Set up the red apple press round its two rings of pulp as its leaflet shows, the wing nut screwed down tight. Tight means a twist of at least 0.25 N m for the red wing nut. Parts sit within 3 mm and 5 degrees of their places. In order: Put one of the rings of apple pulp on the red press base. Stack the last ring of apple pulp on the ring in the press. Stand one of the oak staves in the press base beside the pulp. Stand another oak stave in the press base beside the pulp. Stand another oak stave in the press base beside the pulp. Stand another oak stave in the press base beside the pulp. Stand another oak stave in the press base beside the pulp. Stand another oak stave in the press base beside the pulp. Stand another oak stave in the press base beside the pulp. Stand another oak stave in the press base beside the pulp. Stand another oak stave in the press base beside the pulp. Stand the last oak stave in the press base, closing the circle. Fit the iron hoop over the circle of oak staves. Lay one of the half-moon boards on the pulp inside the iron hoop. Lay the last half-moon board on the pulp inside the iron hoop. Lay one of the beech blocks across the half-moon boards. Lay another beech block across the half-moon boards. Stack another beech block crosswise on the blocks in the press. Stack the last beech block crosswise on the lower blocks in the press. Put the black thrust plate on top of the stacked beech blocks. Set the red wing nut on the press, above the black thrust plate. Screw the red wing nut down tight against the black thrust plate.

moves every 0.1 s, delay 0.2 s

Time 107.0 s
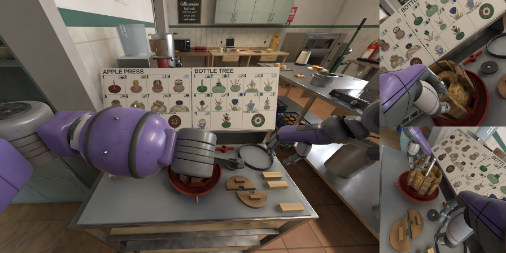C538 R568579313500600500426500568022t515528624i524565625m506565625r490540566e624526234 L503588311500600501503501400008t515465624i524442625m506443626r490458556e428535289 E488538

L499483501m500493500r500501505
L493483503r500502506
L483486505r500501506e484488494
L468489511i500499500r500501504e469489487
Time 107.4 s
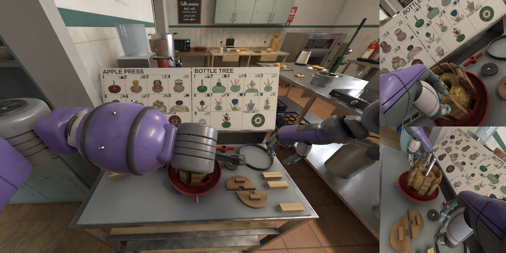C538 R568579313500600500426500568022t515528624i524565625m506565625r490540566e624526234 L503584311500600501503501400019t515470624i524437625m506436625r490458559e428533289 E488538

L453491518r500500503e455493478
L445494522500499500500
L443497523
L444500525499499500500
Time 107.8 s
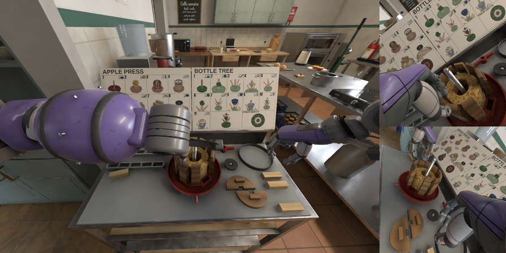C538 R568579313500600500426500568022t515528624i524565625m506565625r490540566e624526234 L493580315499600502503502400022t515471624i524435625m506434626r490460565e415529283 E488538

L445502526
L444504528500498500500e472501472
L444505528
L445505528
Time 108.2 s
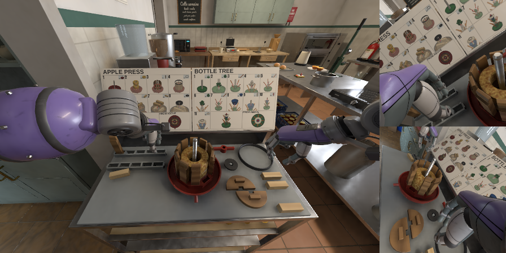C538 R568579313500600500426500568022t515528624i524565625m506565625r490540566e624526235 L465579327500600500504500400022t515472624i524435625m506434626r490460566e397531270 E488538

L445507529500499500500
L445508529500498500500
L447510528e494503492
L447512528501498501500e497503496
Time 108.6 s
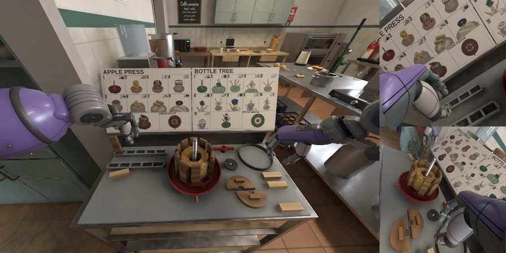C538 R568579313500600500426500568022t515528624i524565625m506565625r490540566e624526235 L440582340500600500506500400022t515472624i524435625m506434626r490460566e389532261 E488538

L451513526e500505500
L463516518500499500500
L478517511
L491517506
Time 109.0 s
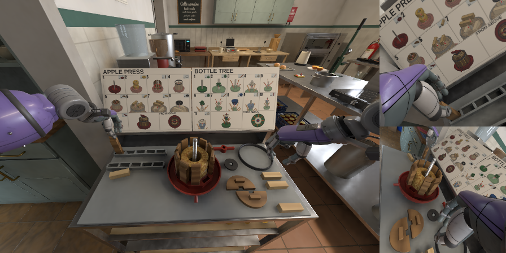C538 R568579313500600500426500568022t515528624i524565625m506565625r490540566e624526235 L418586351499600500508500400022t515472624i524435625m506434626r490460566e387534259 E488538

L498516502
L500511500
L500505499
hold
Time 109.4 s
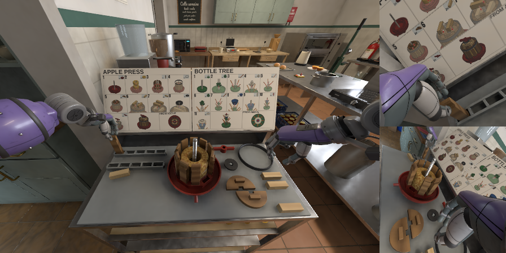C538 R568579313500600500426500568022t515528624i524565625m506565625r490540566e624526235 L411594354500600500508500400022t515472624i524435625m506434626r490460566e388537260 E488538

hold
hold
L500501500t500495500i500504500m500505500
hold
L499501500501501500500t500495500i500504500m500506500
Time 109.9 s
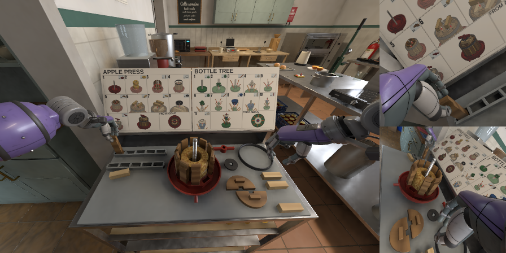C538 R568579313500600500426500568022t515528624i524565625m506565625r490540566e624526235 L411595354500600500508500400022t515472624i524435625m506434626r490460566e388538259 E488538

Lt500495500i500504500m500506500
Lt500496500i500504500m500506500
Lt500495500i500504500m500506500
Lt500500499i500505500m500501499
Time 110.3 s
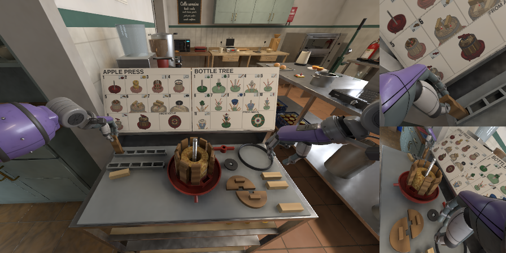C538 R568579313500600500426500568022t515528624i524565625m506565625r490540566e624526235 L411596354500600501508501400010t515465625i524440625m506442626r490460566e388538259 E488538

Lt500500499i500505500
Lt500494498i499501499m500504498
L500498500t501485496i499503498m500508497r500500498
L500489499t502478493i498505497m499511496r500500497
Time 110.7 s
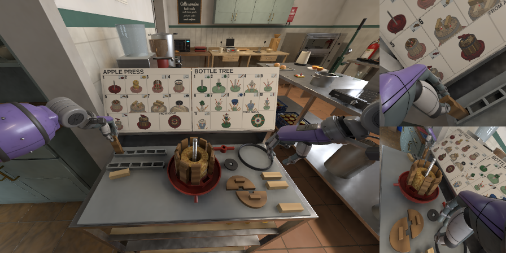C538 R568579313500600500426500568022t515528624i524565625m506565625r490540566e624526235 L411596354500600501508501400008t515467624i524444626m506443625r490460566e388538259 E488538

L501480499t502478492i498509497m499511495
L502478498r500500497
L505480495499499500500r500500497
L516482486499498500500
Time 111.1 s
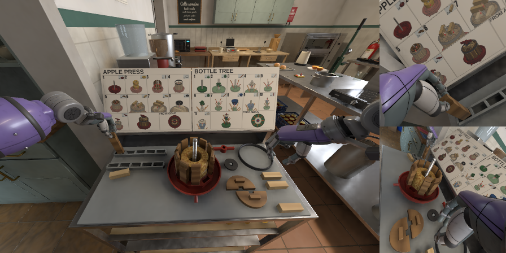C538 R568579313500600500426500568022t515528624i524565625m506565625r490540566e624526235 L411590354500600501508501400005t515463624i523443625m506444626r490460563e387537259 E488538

L529486476500497500500r500500497e495490493
L539488467500496500500e495491492
L545490462500495499500e498494496
L548493461499494499500r500499498e502495503
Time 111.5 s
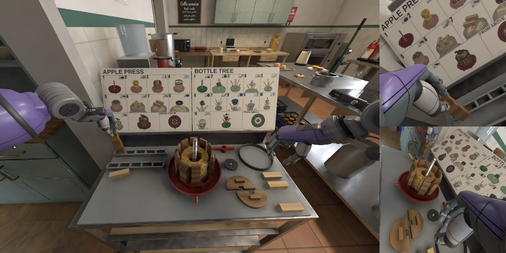C538 R568579313500600500426500568022t515528624i524565625m506565625r490540566e624526235 L421583346499600501511501401005t515463624i523443625m507444626r490460559e386533256 E488538

L550496462499493500500e507496511
L553496462499493500500e512496519
L553496464499493500500r500499499e518495526
L554498464499493500500e527496533
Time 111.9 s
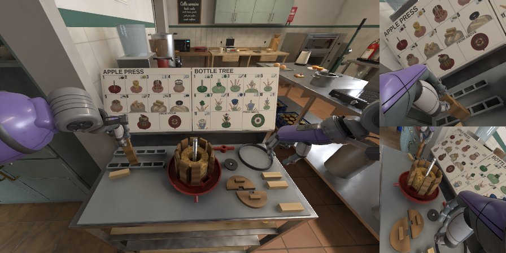C538 R568579313500600500426500568022t515528624i524565625m506565625r490540566e624526235 L441580330500600501521501402005t515463624i523443625m507444626r490459557e386531257 E488538

L554496467499492500500e535495538
L555499469499491500500i499509496r500499499e545496542
L559499470499491500500e557484544
L559499473499490500500e567467539
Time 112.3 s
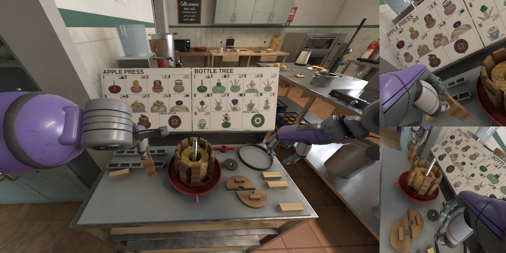C538 R568579313500600500426500568022t515528624i524565625m506565625r490540566e624526235 L465578314500600501532501405005t515463624i523443625m507444626r490458556e397529270 E488538

L560500477499489500500e575472533
L560500484499488500500e575491526
L559501491499487500500e574501518
L549503500500488500500
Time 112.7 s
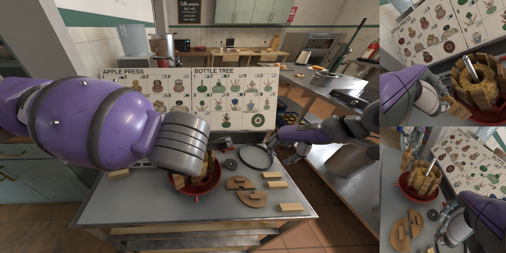C538 R568579313500600500426500568022t515528624i524565625m506565625r490540566e624526235 L490578304500600501546501411005t515463624i524443625m507444626r490457556e424519287 E488538

L537502508500490500500
L524504514500492499500
L515503517500494499500
L509504518500496499500
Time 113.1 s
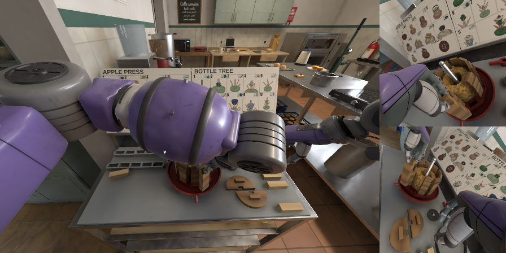C538 R568579313500600500426500568022t515528624i524565625m506565625r490540566e624526235 L509579305499600500561500421005t515463624i524443625m507444626r490457556e450521292 E488538

L504504518500497500500
L501504515
L499504512
L498503507501500499500
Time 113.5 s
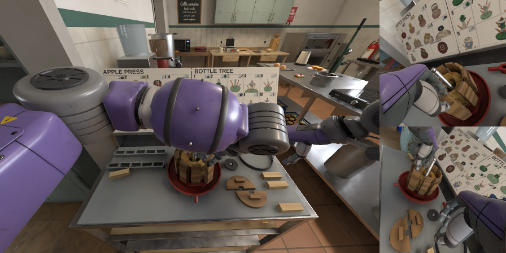C538 R568579313500600500426500568022t515528624i524565625m506565625r490540566e624526235 L513581313499600499566500425005t515463624i524443625m507444626r490457556e456523292 E488538

L499502503
hold
hold
hold
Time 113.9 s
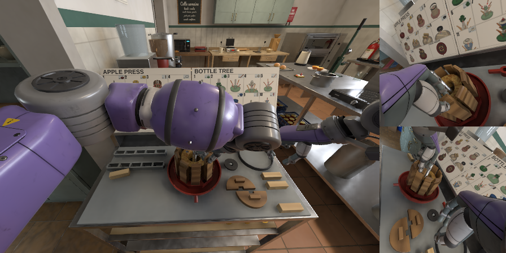C538 R568579313500600500426500568022t515528624i524565625m506565625r490540566e624526235 L513582315500600500566500425005t515463624i524443625m507444626r490457556e455524292 E488538

L500499500500503502500
L500499499499508505500
L500500498499509506500
L500501499
L500503500
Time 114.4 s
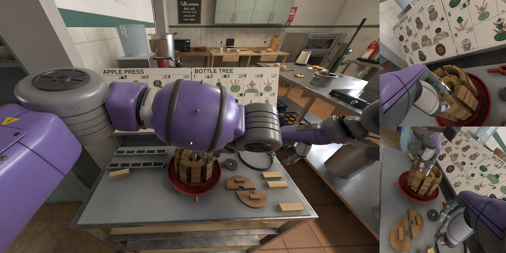C538 R568579313500600500426500568022t515528624i524565625m506565625r490540566e624526235 L513582315497600500562502421005t515463624i524443625m507444626r490457556e456523292 E488538

L499505500
L499505500
L500505500
L500506500
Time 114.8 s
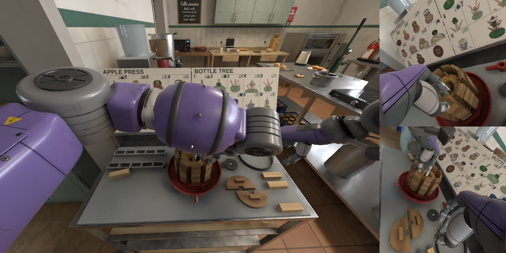C538 R568579313500600500426500568022t515528624i524565625m506565625r490540566e624526235 L512583315494600499558503419005t515463624i524443625m507444626r490457556e456523292 E488538

L500506500
L500505500
L500505500
L500506500
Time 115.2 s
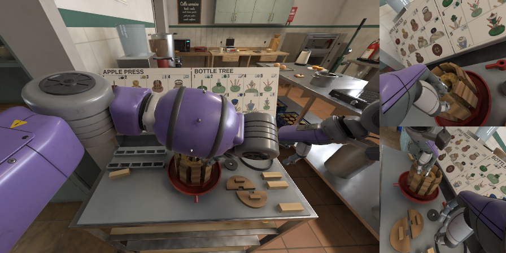C538 R568579313500600500426500568022t515528624i524565625m506565625r490540566e624526235 L512586315494600499558503419005t515463624i524443625m507444626r490457556e456525293 E488538

L500505500
L500503500
hold
hold
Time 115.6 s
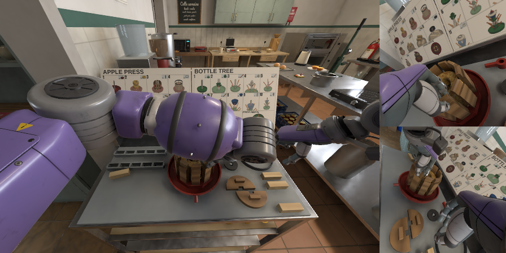C538 R568579313500600500426500568022t515528624i524565625m506565625r490540566e624526235 L512588315494600499558503419005t515463624i524443625m507444626r490457556e457526293 E488538

Ri500501500
Rt500495501i500507502m500496497
Rt500482503i498521503m499484484
Rt500470501i494532500m499477465
Rt500469498i494530497m500483460
Rt500476496i494521495m501496469
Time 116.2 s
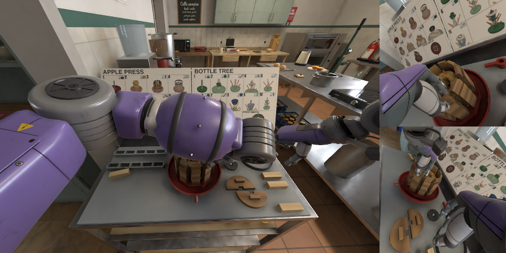C538 R568579313500600500426500568034t515517627i523579628m506554615r490540566e624526235 L512588315494600499558503419005t515463624i524443625m507444626r490457556e457526293 E488538

Ri496510497m501501483
hold
Rm500499496
Rm500500498
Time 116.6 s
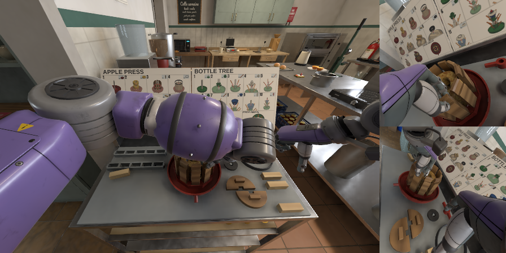C538 R568579313500600500426500568071t515489623i516606624m506544577r490540566e624526235 L512588315494600499558503419005t515463624i524443625m507444626r490457556e457526293 E488538

R500502501500498500500t500508501i500497501m500500499 Lt501486495i498506498m499508496
R500511505499489499500t500513502i500492502 Lt500496499i500502499m500502499
R499523511499479498500t501515500i500489502 L500499500t500501500i500499500m500499500
R499537519499467497500t500512494i500488500 Lt500501500i500499500m500499500
R500546523498458496500t500511489i500489494 L500500501t500502500i500498500m500498500
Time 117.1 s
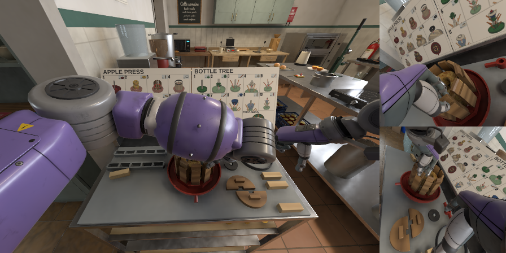C538 R568581314501600500422501562063t515495624i515603625m506544574r490540566e624526237 L512588315494600500558503419005t515464624i524443625m507444626r490457556e457526293 E488538

R500550526499453496500t501511484i500490490 Lt500502500i500497500m500498500
R500548526500452496500t501510487i501488483 L500498501t500506499i500494500m500492499r500501502
R500545524501452495500t501512492i501489487 L500490500i500494500r500501505
R499541522502451495500t501510497i501490492e468523553 L498482499500501500500t500504500r500502508
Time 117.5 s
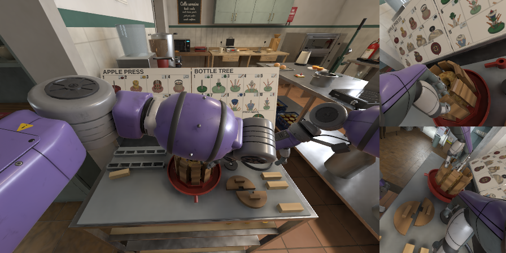C538 R568599323506600499401506509038t516511614i515586620m506544574r490540566e620535260 L512588315494600500558503419010t515466625i524441625m507441626r490457556e456526293 E488538

R498532519503453496500t501511499i501490498 L491480497500504500500r500502506
R497523516504457496500t501508500i501488500 L481481495500508500500r500501505
R497513510503468497500i501495500 L465482492500516499500e452475493
R498507505502479497500i501495500 L450485490499524498500r500500502e429473485
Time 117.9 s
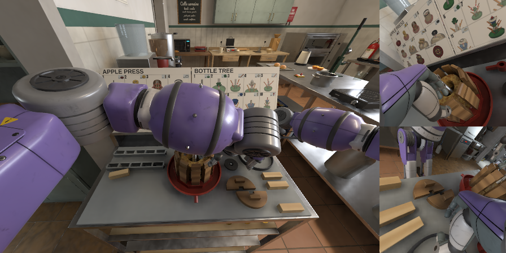C538 R568616332509599507420511441019t517524607i517572608m506544574r490540566e607545283 L511581314494600500556503417022t515472624i524435625m507434625r490459563e454522292 E488538

R499502502502490498500t499494499i500497499 L441490490498530499500
Rt500498498i501493498m500500498r500500498 L438496493498535499500
Rt500501500i500499500m500500501r500499500 L438501496499539498500
Rt501503501m500500501r500500501 L439505499498540498500
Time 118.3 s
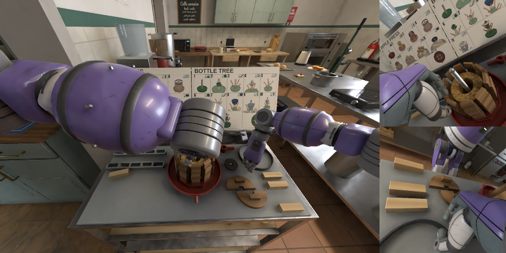C538 R567621336508599512444515418010t517530607i518565608m506544574r490540566e601547289 L495576311495600501532502405022t515472625i524435625m507434625r490460565e425514286 E488538

Rt500501501m500500501r500500501 L444506500498536499500
Rt500503499i500497499m500500499r500501499 L449507501499533499500
Rt500502499i500501500m500501500r500500499 L450506501499530499500
Rt500501500i500501500m500500501r500500501 L446504500499527499500
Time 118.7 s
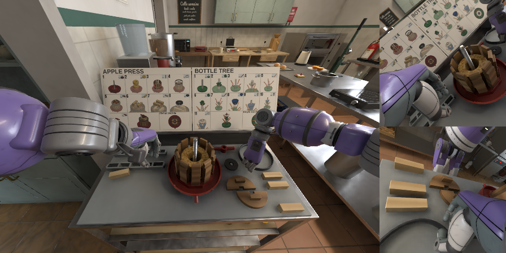C538 R567620336509599513445516418010t517529607i518563608m506543574r490540566e601547289 L466577309498600501469500405022t515472625i524435625m507434625r490460566e388521258 E488538

Rm500500501r500500501 L450503498500521499500e485507459
L463501497500512499500
L479500498
L492501499
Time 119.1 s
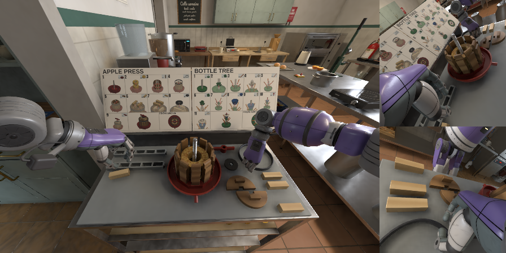C538 R567620336509599513445516418008t517530606i518564607m506544575r490540566e601547289 L444579309500600500435500424022t515472625i524435625m507434625r490460566e377526236 E488538

L498500500
hold
hold
hold
